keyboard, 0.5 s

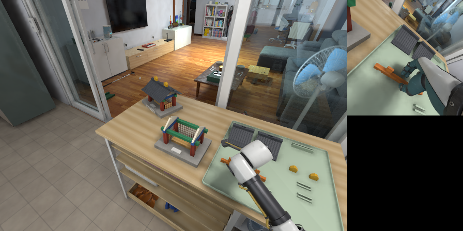R 307 594 428, 0 100 0, 54 0 84, 23, tips 15 28 125, 24 66 126, 7 66 125, -10 40 66, -21 39 59. Base. Camera 630, 0 60 80, 100 -1 0

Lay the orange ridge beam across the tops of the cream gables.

> f13 x16 thumb 0 8 0 index 0 -10 0 middle 0 -8 0 ring 0 0 1
